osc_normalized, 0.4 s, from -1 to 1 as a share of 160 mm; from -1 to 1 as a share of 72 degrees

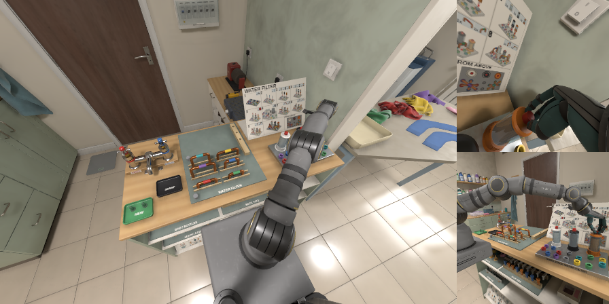R 470 -540 991, 7 -10 -99, 50 -86 12, 4, tips 4 32 101, 19 50 106, 0 46 104. Base. Head -19 51. Camera 10 135 1546, 60 -20 -78, -32 -95 0

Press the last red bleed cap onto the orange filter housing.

[-0.003, 0.003, -0.030, 0.000, 0.000, 0.000, 1.00, 0.000, 0.000, 0.000, 0.000, 0.000, 0.000, 0.000, 0.000, 0.000, 0.000, 0.000, 0.000, 0.000, 0.000]
